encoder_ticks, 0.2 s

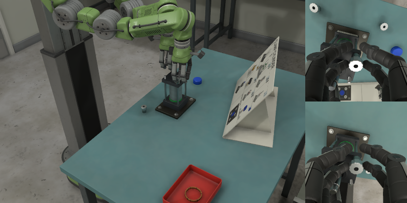R joints -18 33 35 37 131 133 -134, 622 -25 186, 0 0 -100, 23 -97 0, 10, tips 19 -13 146, 18 14 147, -18 19 148, -18 -20 148. L joints -21 4 56 54 116 152 60, 523 31 187, 0 1 -100, -22 98 1, 10, tips 18 12 147, 18 -13 146, -18 -19 148, -18 19 148. Torso joints 838. Base. Camera 1224 -984 935, -49 62 -61, 81 59 -5
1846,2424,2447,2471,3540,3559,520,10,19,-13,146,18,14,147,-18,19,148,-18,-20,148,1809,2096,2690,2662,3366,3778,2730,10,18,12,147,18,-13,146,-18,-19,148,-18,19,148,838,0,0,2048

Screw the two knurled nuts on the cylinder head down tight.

1849,2424,2435,2490,3531,3571,629,0,19,7,134,18,-17,126,-18,-17,126,-18,16,125,1813,2082,2716,2642,3381,3762,2624,0,18,-6,134,18,16,127,-18,16,126,-18,-18,126,838,0,0,2048
